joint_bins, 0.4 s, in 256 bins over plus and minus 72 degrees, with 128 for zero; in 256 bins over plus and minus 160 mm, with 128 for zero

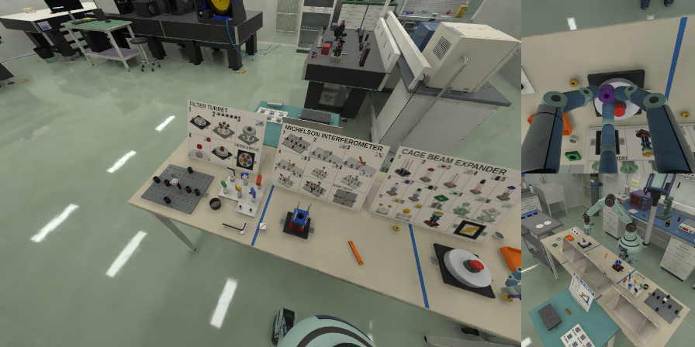R joints 52 35 96 4 45 -109, 322 -425 112, 0 -2 -100, 59 81 -2, 18, tips 0 -22 146, 15 9 146, -11 6 146. Torso joints 314. Base. Camera 41 235 699, 59 20 -78, 33 -95 0

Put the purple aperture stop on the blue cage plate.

113 110 155 128 118 113 6 128 128 128 128 128 128 128 128 128 128 128 128 128
